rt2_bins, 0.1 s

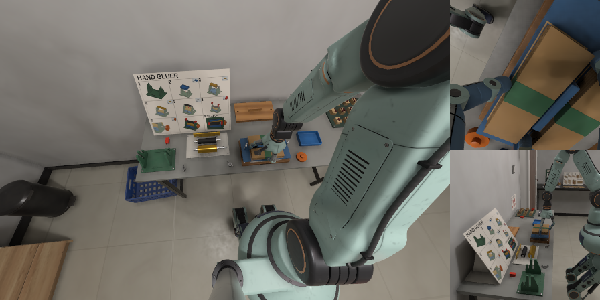R 309 -18 72, 0 -1 -100, 100 1 0, 109, tips 0 -26 146, 71 41 147, -68 40 147. Base. Camera 36 205 703, 44 -4 -90, -9 -100 0

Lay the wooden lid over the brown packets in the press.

0 128 128 134 128 128 128 58 128 128 128 128 128 128 128 128 128 128 128 128
